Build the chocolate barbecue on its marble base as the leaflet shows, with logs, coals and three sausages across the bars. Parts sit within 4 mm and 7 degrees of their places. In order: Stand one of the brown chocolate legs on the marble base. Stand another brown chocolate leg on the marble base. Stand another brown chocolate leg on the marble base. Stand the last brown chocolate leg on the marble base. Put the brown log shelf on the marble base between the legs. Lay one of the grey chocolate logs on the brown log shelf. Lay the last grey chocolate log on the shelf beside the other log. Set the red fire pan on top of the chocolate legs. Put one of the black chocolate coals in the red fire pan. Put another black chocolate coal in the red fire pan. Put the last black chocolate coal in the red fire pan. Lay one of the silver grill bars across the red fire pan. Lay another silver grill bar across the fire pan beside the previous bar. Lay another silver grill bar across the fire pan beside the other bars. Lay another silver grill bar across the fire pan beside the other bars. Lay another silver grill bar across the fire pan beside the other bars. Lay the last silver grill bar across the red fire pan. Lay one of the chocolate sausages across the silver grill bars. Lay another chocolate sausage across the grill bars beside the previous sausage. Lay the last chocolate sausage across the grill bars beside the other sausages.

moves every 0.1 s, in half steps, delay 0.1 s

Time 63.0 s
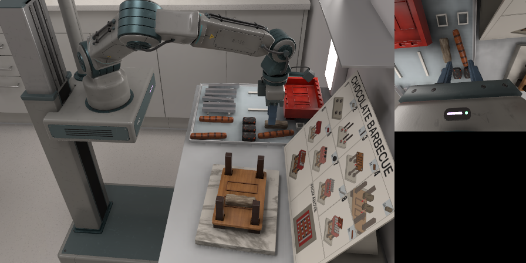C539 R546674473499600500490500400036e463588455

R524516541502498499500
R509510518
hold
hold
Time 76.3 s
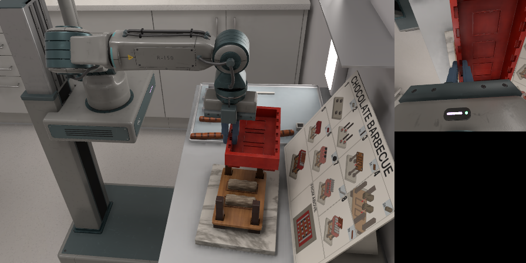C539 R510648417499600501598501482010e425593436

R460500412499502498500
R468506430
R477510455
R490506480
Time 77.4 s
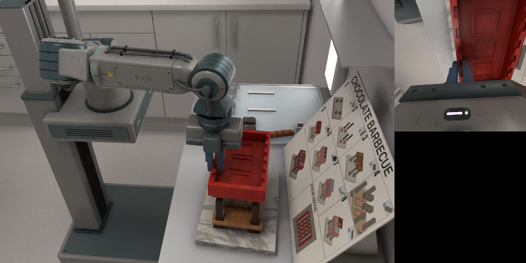C539 R501650399499600500598501481010e421597434

R501496502
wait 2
R501506502
R502516501501500496500
R502520501
R501518502
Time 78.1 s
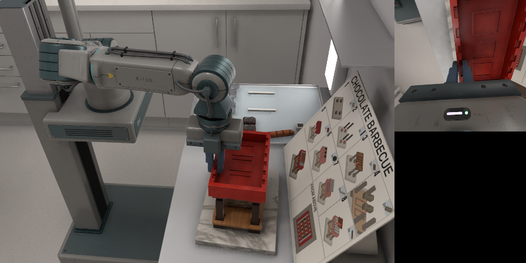C539 R502652399499600500598501481010e421598433

R501518502
R500518500
R500518500
R500514500
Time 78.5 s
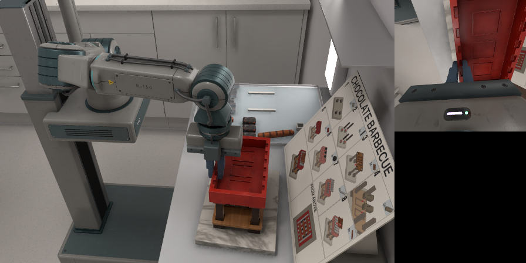C539 R502656399500600500598500481010e420600432

R501508502
hold
hold
hold
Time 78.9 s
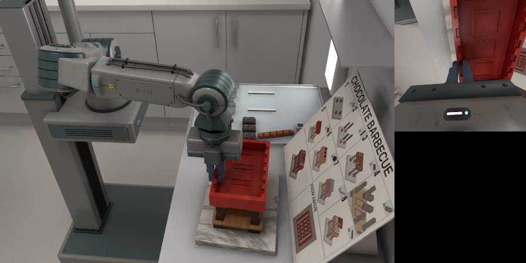C539 R502659399500600501598500481010e420601432

R500500500498500501514
hold
hold
hold
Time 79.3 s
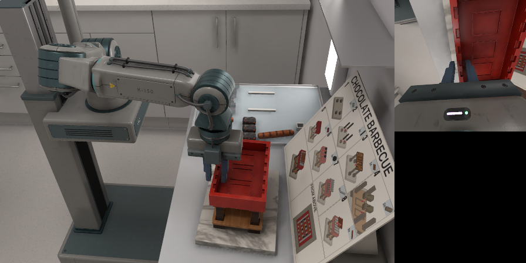C539 R502659399500600500598500481024e420600432

R498492501
R500474500
R504452513
R512436536
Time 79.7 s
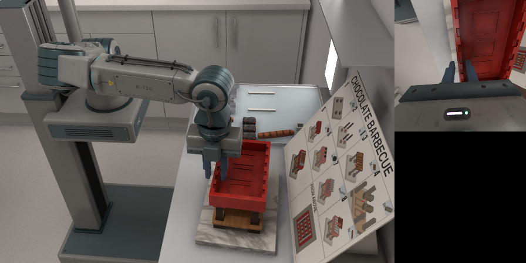C539 R502655399500600500598500481024e420600432

R523442566
R532464591501498502500
R539490605501496502533
R540508611e517486510
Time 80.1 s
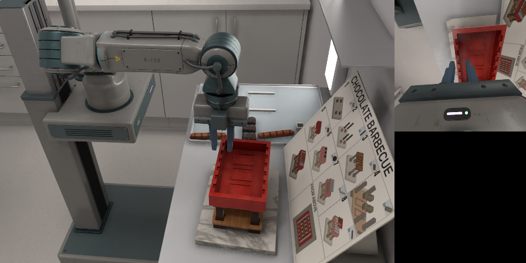C539 R507646414499600500598500482024e422593436

R538516612
R538518612502498499500
R540518611
R540518611502498499500
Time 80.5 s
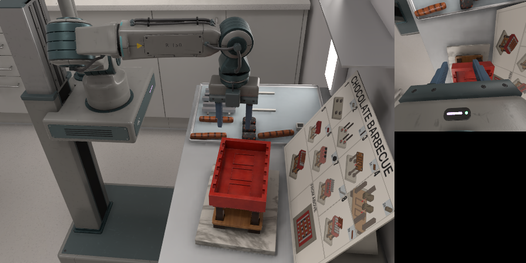C539 R515649437499600500599501483057e427589438

R538522610500496500500
R537530608
R535544602
R533558594502498499500
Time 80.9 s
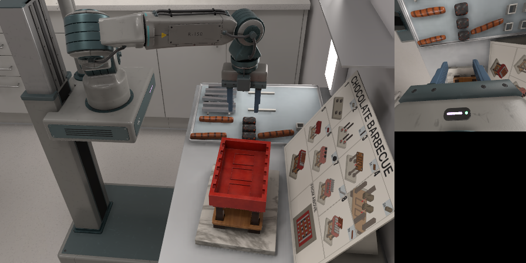C539 R523654459499600499599501485057e436587442

R528574582502496499500e557530502
R523588564
R517586543
R509564524
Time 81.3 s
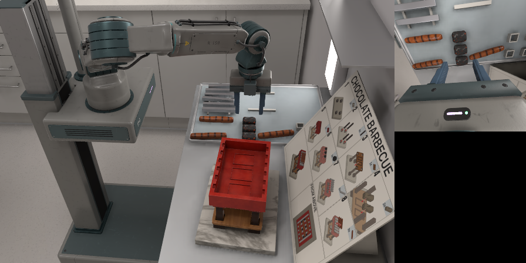C539 R529670474499600500599501487057e448592443

R503538512500498500500
hold
hold
R500500500
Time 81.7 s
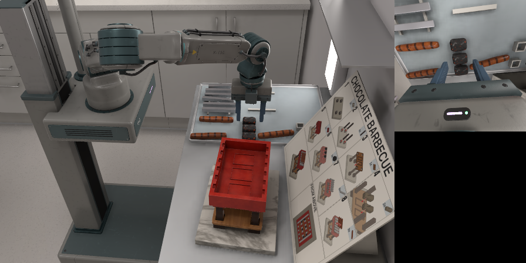C539 R529677477499600500599501488057e452596443

hold
hold
R500508500
R498518499
R498532499
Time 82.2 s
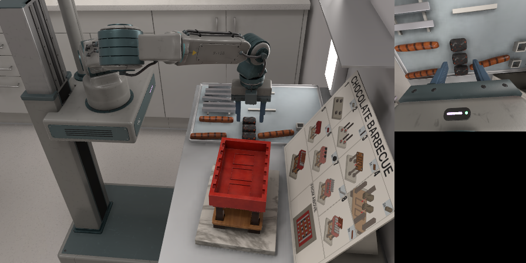C539 R529678477499600500599501488057e452596443

R499538498500498500500
R500534500
R500524500
R500512500
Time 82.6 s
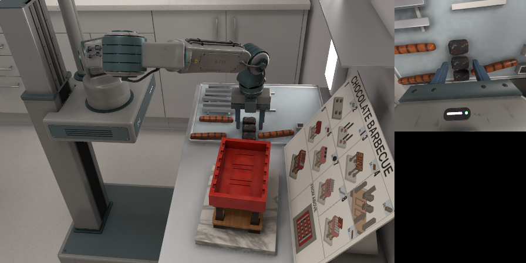C539 R529686477499600500599501489057e454600441

hold
hold
R500500500500500500460
R500500500500500500460
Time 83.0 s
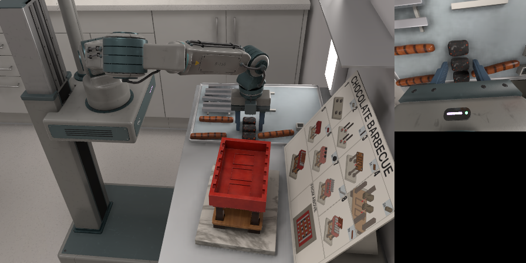C539 R529686476499600500599501489046e454600441

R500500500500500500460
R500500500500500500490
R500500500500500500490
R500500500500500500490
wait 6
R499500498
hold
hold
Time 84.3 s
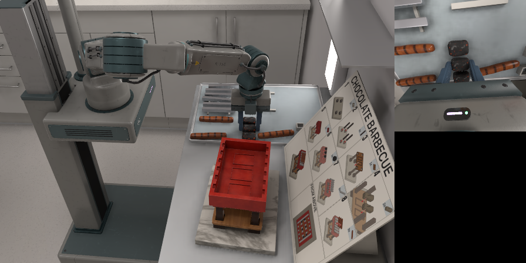C539 R529686476499600500599501489040e454600441

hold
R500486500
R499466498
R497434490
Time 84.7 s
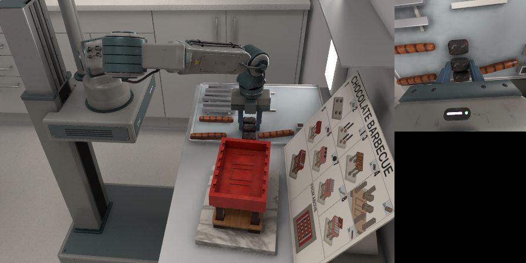C539 R529685476499600500599501489040e454600441

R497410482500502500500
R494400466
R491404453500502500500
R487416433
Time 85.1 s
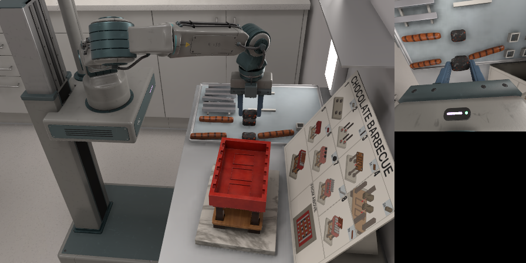C539 R528667471499600500599501488042e448592443

R485430417500504500500
R485448402501504502490
R483460397501504502490e468510482
R482472393500502500490e472514481
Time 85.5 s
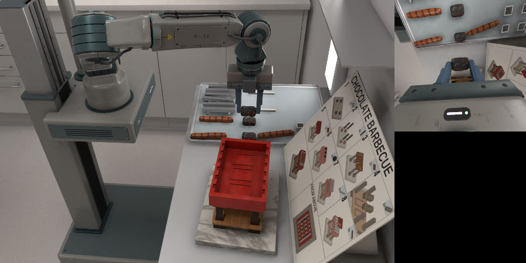C539 R525652451499600500599501485040e438589441

R481476391500502500500e475512484
R481478391500502500500e482512488
R481476391498504501500e488514489
R479476391e493514491
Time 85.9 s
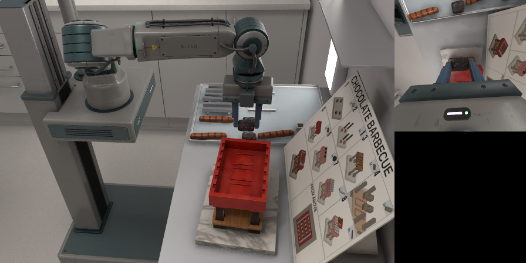C539 R521648428499600501599501483040e434592438

R481478391
R481484391500502500500
R481490391
R482502395498502501500
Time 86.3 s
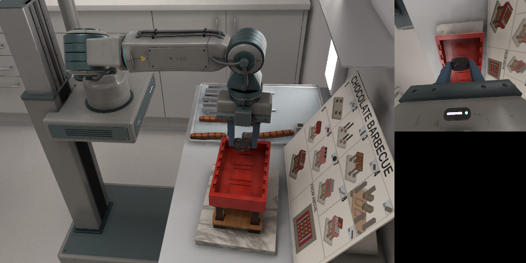C539 R517644409499600501598501482040e435595437

R485514404498502499500
R488524431
R493526460498502501500
R498518484
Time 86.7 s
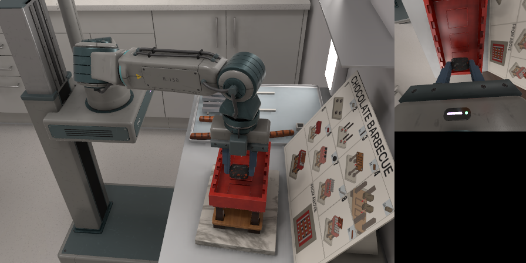C539 R514647391500600501598501481040e439601435

hold
hold
hold
hold
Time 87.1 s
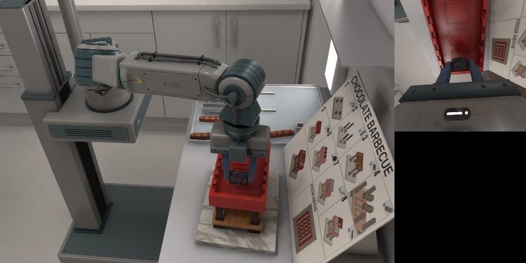C539 R514649390499600500598501480040e439602435

R501510502
R501522504
R503536503
R503538503
R503534503
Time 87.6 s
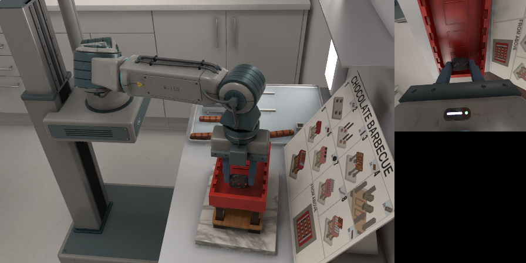C539 R514653391499600500598501480040e438604434

R501522502
R500512500
R500506500500500500510
hold
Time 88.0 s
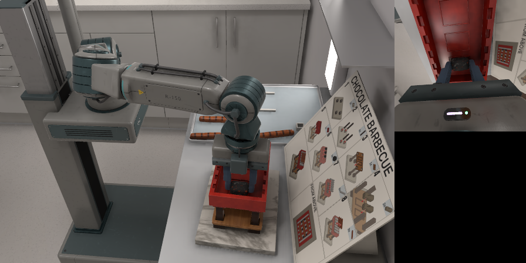C539 R514658391499600500598501480040e438606433

hold
hold
hold
hold
R500484500
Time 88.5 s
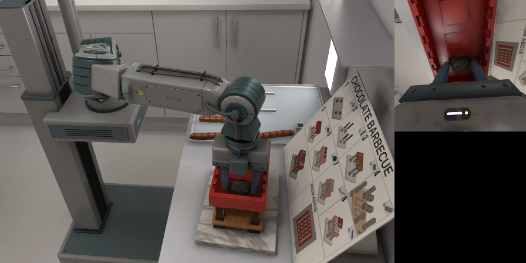C539 R514659391499600500598501480050e438606433

R499466504500502500500
R503452526500514500500
R509450552500526500500
R514460579500534500500
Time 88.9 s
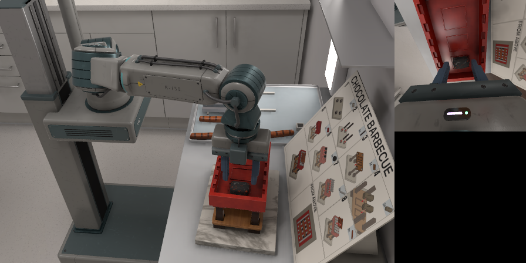C539 R515652394499600500597501474050e438603434

R515476598500536500495
R516494606500536500500
R518504605502534499500
R517508603502536499500
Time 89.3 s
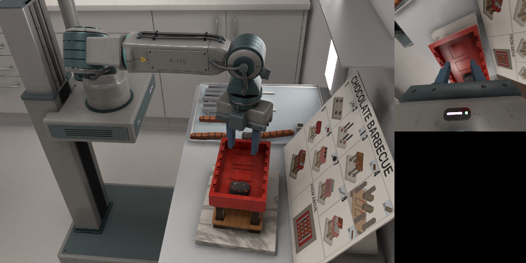C539 R518648414499600500587501451045e434594437

R515510598502538499500
R514510594500538500500
R515510589500538500500
R517510589502538499500
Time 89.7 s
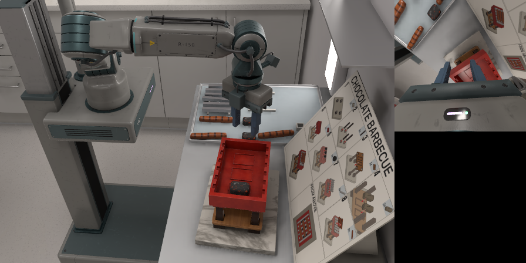C539 R521650434499600500571500430045e434588441

R515510589502538499500
R515510587500538500500
R515510589500538500500
R516514591502538499500
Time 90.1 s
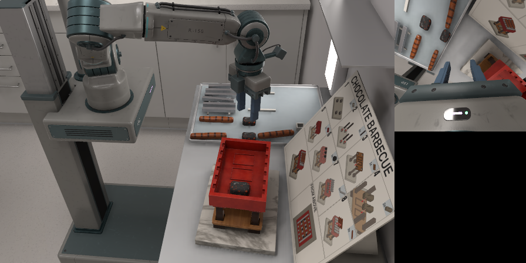C539 R525652452499600499549500413045e437582447

R513520590502538499500
R514526584500538500500
R512534580500538500500
R513546573502538501500
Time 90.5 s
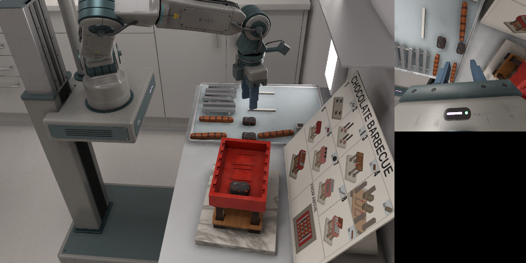C539 R528656470499600499524500403045e443577453

R510556566502536499500
R510570555500536500500
R506576544500532500500
R504566530500524500500
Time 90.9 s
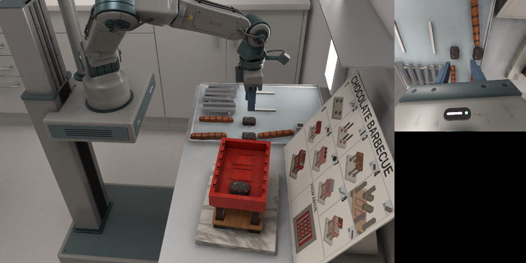C539 R530669483499600500498500400045e451577458

R502546516500514500500
R502522506
hold
hold
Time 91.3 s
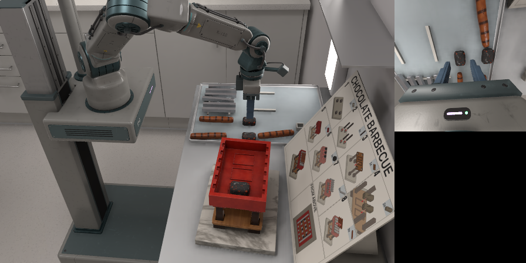C539 R530677486499600500489500401045e457579459

hold
R498508501
R498520501
R498532501
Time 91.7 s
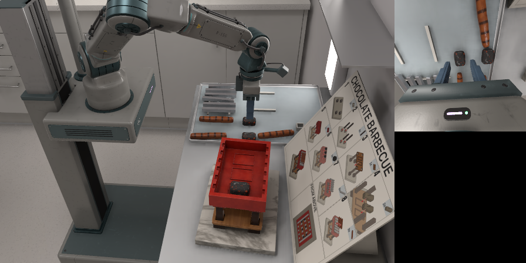C539 R530678486499600500489500401045e457579458

R498538501
R498534501
R501526502
R500514500
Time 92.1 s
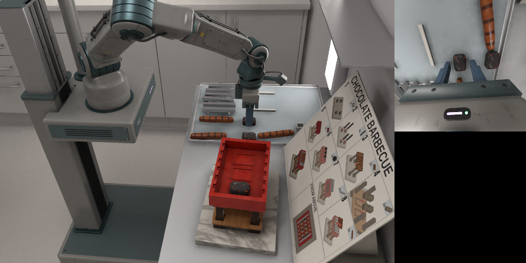C539 R530685486499600500489500401045e459582457

hold
hold
R500500500500500500460
R500500500500500500460
R500500500500500500460
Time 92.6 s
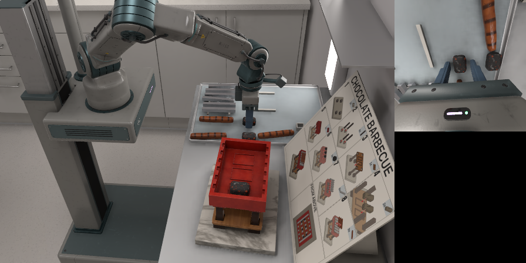C539 R530686486499600500489500401045e460583457

R500498500500500500490
R500498500500500500490
R500500500500500500490
R500500500
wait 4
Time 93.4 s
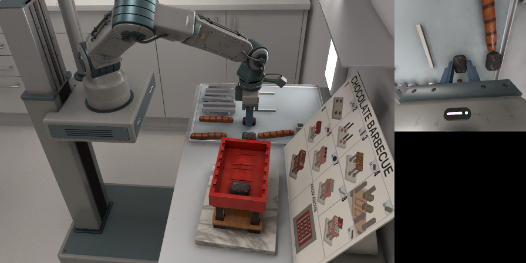C539 R530686486499600500489500401028e460583457

R499484498
R499462496
R498432484500502500500
R495410468
R491406446500504500500
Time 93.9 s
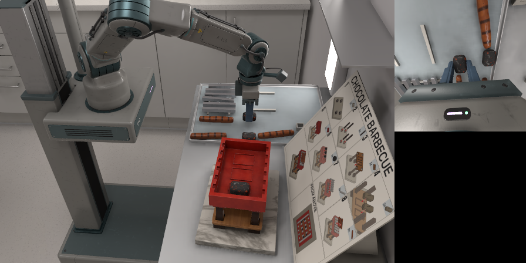C539 R530679484499600500489500401028e457580458

R488414429
R485430411500504500500
R484442401
R484454394500504500500
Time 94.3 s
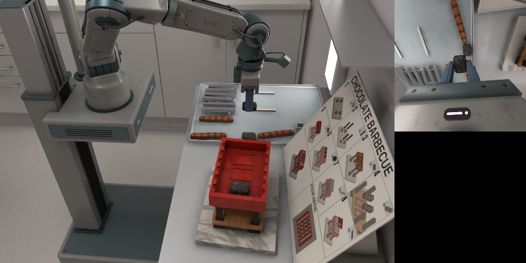C539 R527661471499600500487500401028e446575457

R483462390
R481466389500504500500
R481466389
R483466388
